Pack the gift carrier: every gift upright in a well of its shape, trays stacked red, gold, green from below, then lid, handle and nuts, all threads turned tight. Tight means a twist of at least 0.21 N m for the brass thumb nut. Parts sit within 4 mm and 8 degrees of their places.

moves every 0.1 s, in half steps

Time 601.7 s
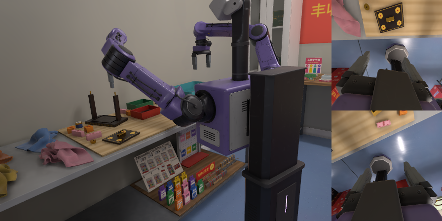C516 R548543616500600500585500553094e613501564 L441548539500600500585500553094e455513459

hold
L512500492
L531500478
L557500462
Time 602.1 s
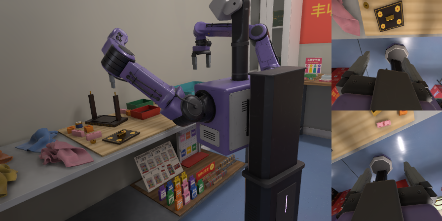C516 R548543617500600500585500553094e613501564 L443548538500600500585500553094e455512458

L580498447e496506442
L593498437e485522439
L603498431e476536444
L601500430e477540453
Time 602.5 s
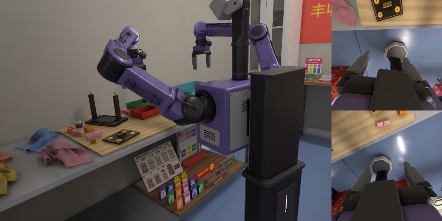C516 R548543616500600500585500553094e613501564 L458548528499600500585500553094e454515448

L600500432e480536461
L588500440e486530470
L575500450e490522481
L552500465e493516489
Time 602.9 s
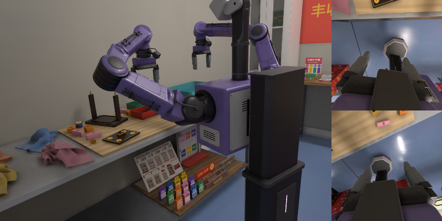C516 R548543616500600500585500553094e613501564 L472548518499600501585500553094e451520442

hold
hold
hold
hold
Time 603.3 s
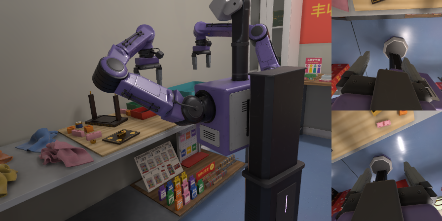C516 R548543616500600500585500553094e613502564 L475548517500600500585500553094e451521441

hold
R501494498e500494500 L501494498e500494500
R500482500e500480500 L501482498e500482500
R500464500e500464500 L500464500e500464500
R500446500e498450499 L500446500e502448501
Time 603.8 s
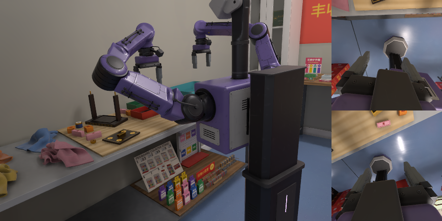C516 R548541616500600500585500553094e613499564 L475545517500600500585500553094e451519441

R501432498e497444497 L500432500e504438501
R501436498e498444499 L500436500e503440500
R500440500e498444499 L500440500e503442500
R500446500e500446500 L500446500e500446500
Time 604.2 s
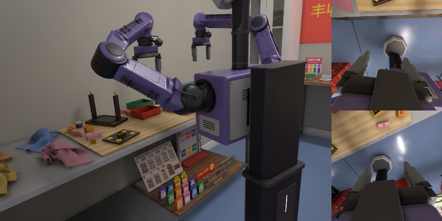C516 R548530616500600500585500553094e612490564 L475535517500600500585500553094e451509442

R499448502e500446500 L500448500e500448500
R500460500e505448504 L500460500e496454499
R500476500e506464502 L501476498e496470499
hold
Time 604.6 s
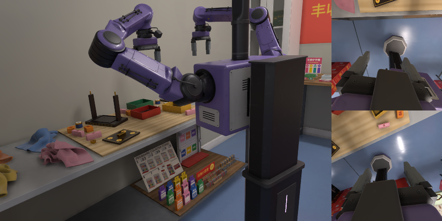C516 R548523616500600500585500553094e613482564 L475528517500600500585500553094e451501441

hold
hold
E498500
E484503
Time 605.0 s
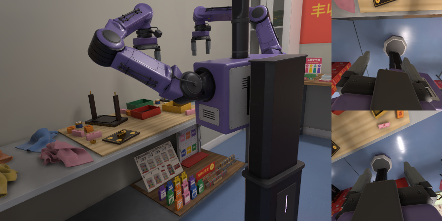C516 R548523616500600500585500553094e613481564 L475528517500600500585500553094e451501441

E458508
E425515
E393521
E366526
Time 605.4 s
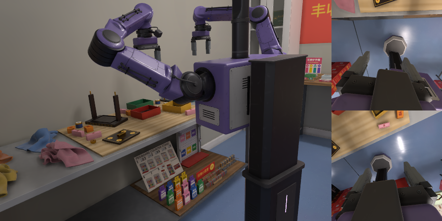C516 R548523616500600500585500553094e613481564 L475528517500600500585500553094e451501441

E347529
E337531
E337532
E347530
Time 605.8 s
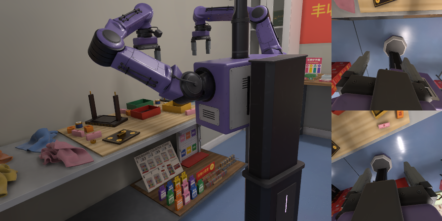C516 R548523616500600500585500553094e613481564 L475528517500600500585500553094e451501441

E366526
E394520
E428514
hold
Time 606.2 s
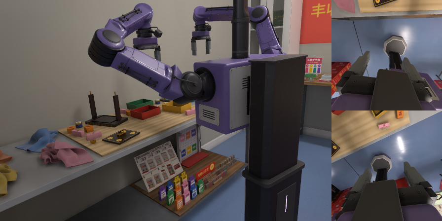C516 R548523616500600500585500553094e613481564 L475528517500600500585500553094e451501441

hold
hold
hold
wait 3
B500500501
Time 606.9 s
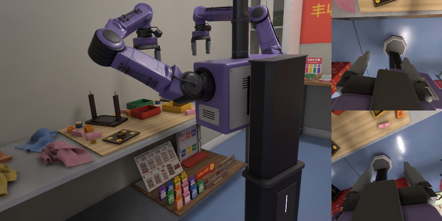C516 R548523616500600500585500553094e613481564 L475528517500600500585500553094e451501441

B502500505
B504500512
B506500519
B508500526
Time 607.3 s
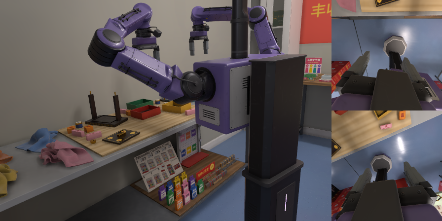C516 R544523617500600500583500555094e609481567 L473527515500600500584500555094e451501439

R497500500 B511500532
B513500538
R497500500 L497500500 B514501543
B516501549
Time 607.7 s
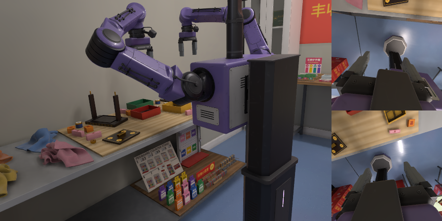C516 R526523617500600500577500563094e597481574 L466528509500600500577500563094e452501431

B518501554
B520501559
R497500499 L499500498 B521501564
B523501569
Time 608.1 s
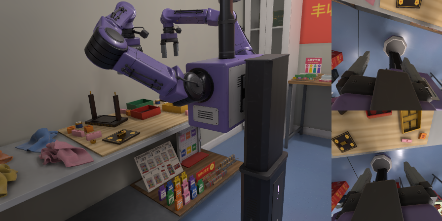C516 R498523614500600500566500575094e575481583 L457527497500600500566500575094e456501418

B525502573
B526502577
B527502580
B527502582
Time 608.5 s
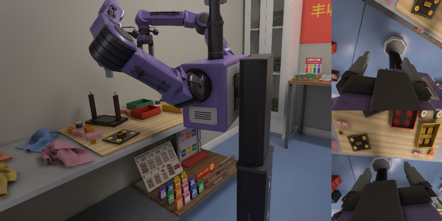C516 R463523603500600500548500588094e545481589 L449527480500600500548500588094e465501403

R500500498 B528502585
B529503587
B530503589
B530503589
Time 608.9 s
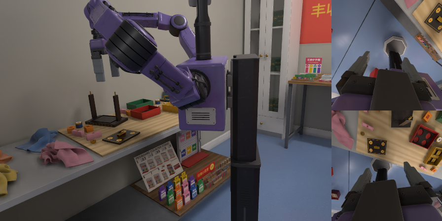C516 R427523581500600500525500597094e510481588 L444527458500600500525500597094e479501387

B530503588
B530503590
L502500498 B530503590
B530503589
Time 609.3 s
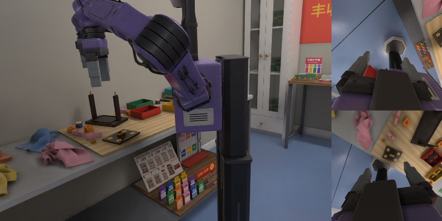C516 R397523550500600500499500600094e475481578 L444527436500600500499500600094e496501376

B530503587
B529503585
B528503583
B527502581
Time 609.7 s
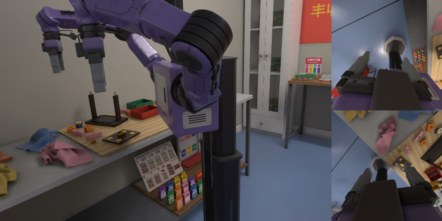C516 R375523513500600500474500597094e444481560 L450528414500600500475500597094e515501369

B526502577
B525502575
B524502572
B522502568
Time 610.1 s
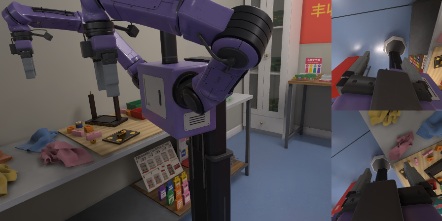C516 R365523478500600500454500589094e422481539 L459528398500600500454500589094e532501368

R501498501 B521502562
B519502558
L500498503 B517502552
R500500503 B515502547
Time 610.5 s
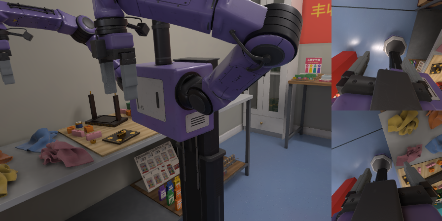C516 R363523450500600500440500580094e409481519 L469528386500600500440500580094e546501369

B514501541
B512501535
B510501530
R499500503 B507501525
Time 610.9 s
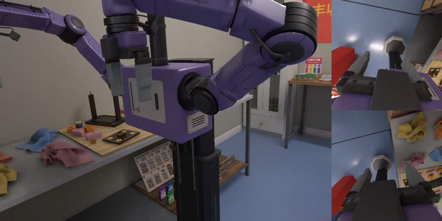C516 R363523432500600500432500573094e402481506 L475528380500600500432500573094e554501371

B505501518
R500498504 L499500503 B503501512
hold
hold
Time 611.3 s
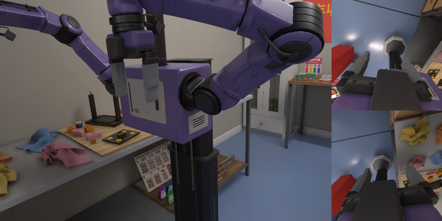C516 R364523427500600500429500571094e400481502 L478528378500600500429500571094e556501372

hold
hold
hold
R500500500
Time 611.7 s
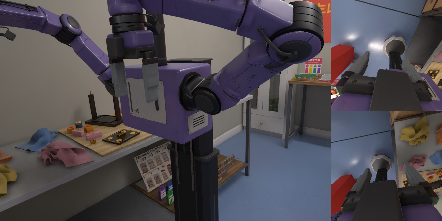C516 R364523427500600500429500571094e400481502 L478528378500600500429500571094e556501372

hold
hold
B500500500
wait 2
Re513492495
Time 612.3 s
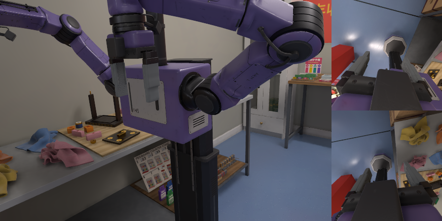C516 R364523427500600500429500571094e400481502 L478528378500600500429500571094e557501372

Re535480484
Re556472472
Re568470465
R502498499e572474457
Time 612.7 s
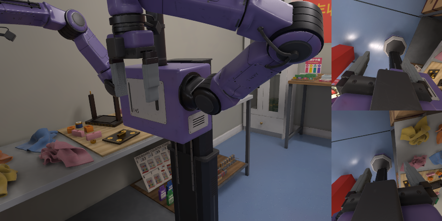C516 R364523427500600500429500571094e407477498 L478528378500600500429500571094e557501372

Re574478452
Re573486446
Re571494442
Re566502438
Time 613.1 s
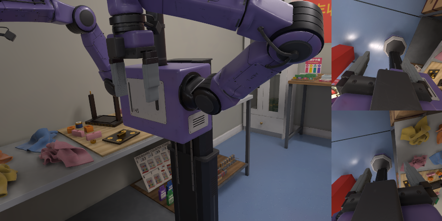C516 R364523427500600500429500571094e419475490 L478528378500600500429500571094e557501372

Re562510436
R497498506500500500472e553512444
R488498528500504500500e534504475
R475500556500510500500
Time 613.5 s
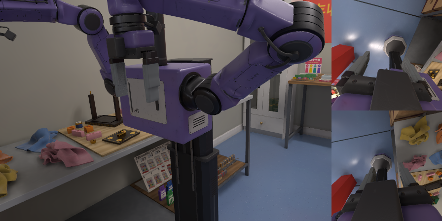C516 R363522429500600500430500571066e428476481 L478528378500600500429500571094e557501372

R462500590500516500500
R451500614500520500500
R446500629500522500500e499482545
R446500634500524500500e499486538
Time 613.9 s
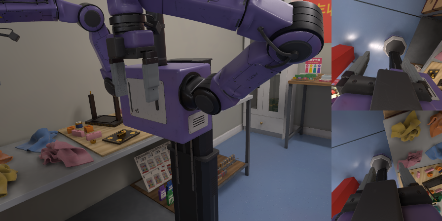C516 R355523447500600499438501579066e428473488 L478528379500600500429500571094e557501372

R449500634500524500500
R453500637503524501500
R457500641503524501500e493490539
R461500643503524501500e498494520
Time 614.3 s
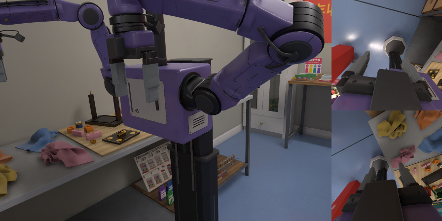C516 R347523469500600499450501586066e427471494 L478528378500600500429500571094e557501372

R468500646502524499500e499500498
R474498645500524500500e498504485
R482500643502522499500e492506482
R487500644503522501500e486510480
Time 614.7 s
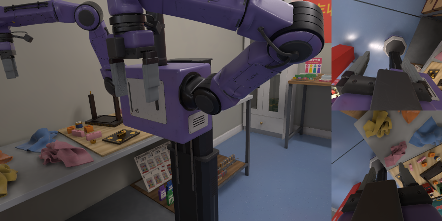C516 R343523493501600499462501592066e426471494 L478528378500600500429500571094e557501372

R493500646503524501500e478512478
R496498648503524501500e470514485
R498498647501524502500e462512494
R498498647503524501500e458510511
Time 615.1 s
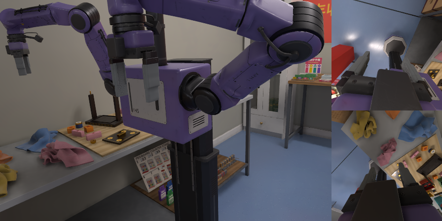C516 R342523518500600499475501597066e422473492 L478528378500600500429500571094e557501372

R500500646503524501500e448512519
R500500646503524501500e449510535
R500500646502522499500e449508551
R498500647502522499500e452504568
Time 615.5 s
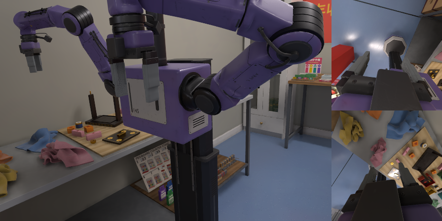C516 R342523541500600499488501599066e414474497 L478528378500600500429500571094e557501372

R499500649502524499500e451508575
R499500649503524501500e445518572
R499500649503524501500e446524578
R498502647503524501500e447530587
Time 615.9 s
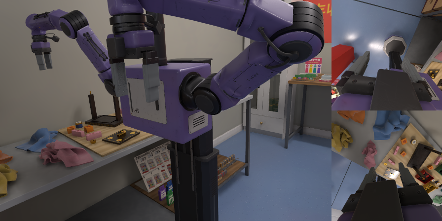C516 R341522566500600499501501600066e405476510 L478528378500600500429500571094e557501372

R497504645501524502500e446538594
R499512644501524502500e452544600
R499532637503524501500e456550595
R498560624502524499500e454556580
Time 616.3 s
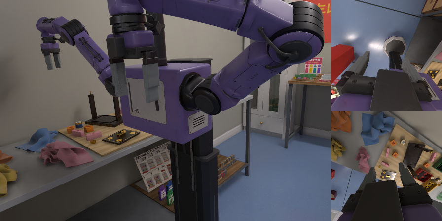C516 R341525589500600499515501599066e398483526 L478528379500600500429500571094e557501372

R497592594502524499500e454554548
R498618564503522501500e455546517
R499636533503522501500e460538491
R499642514503524501500e460536479
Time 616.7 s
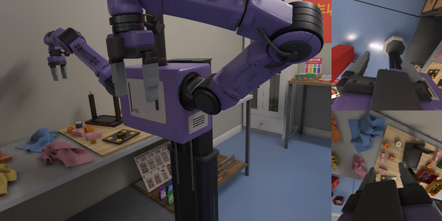C516 R341544600500600499528501596066e390491532 L478528379500600500429500571094e557501372

R500644504501524502500e460538479
R501646502501524502500e463538485
R500646500501524502500e469538495
R500646500500524500500e470542501
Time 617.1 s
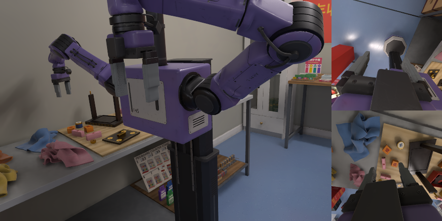C516 R341569600500600500541500591066e384497530 L478528378500600500429500571094e557501372

R502646499500524500500
R502644499500524500500
R502640499500522500500
R500632500500520500500
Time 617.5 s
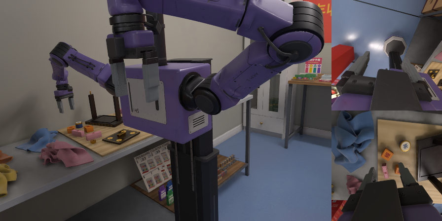C516 R341592600501600499553500585066e380505532 L478528378500600500429500571094e557501372

R500614500501518502500
R500588500501514502500e483544510
R500552500e489528504
hold
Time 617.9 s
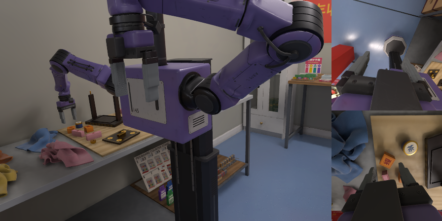C516 R341606600500600500559500581066e377513534 L478527379500600500429500571094e557501372

R499506498500502500500
hold
hold
R500500500500504500500
R501500502500524500500
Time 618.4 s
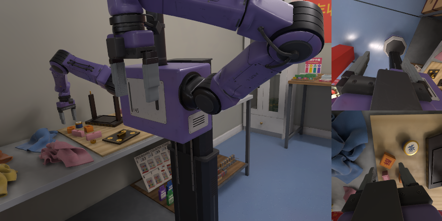C516 R341607600500600499560500580066e376514534 L478528378500600500429500571094e557501372

R499500503500548500500
R500498504502566499500
R500498504503574501500
R500500504501576502500
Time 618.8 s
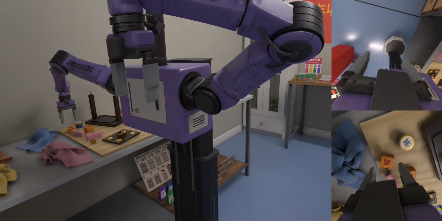C516 R341607601500600500581500558066e376514534 L478528378500600500429500571094e557501372

R500500504501574502500
R500500504500554500500
hold
hold
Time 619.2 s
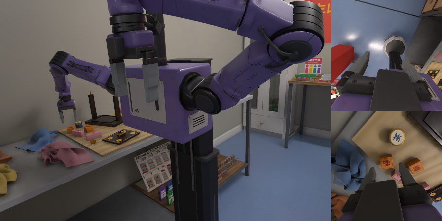C516 R341607601500600500596500528066e376515534 L478528378500600500429500571094e557501372

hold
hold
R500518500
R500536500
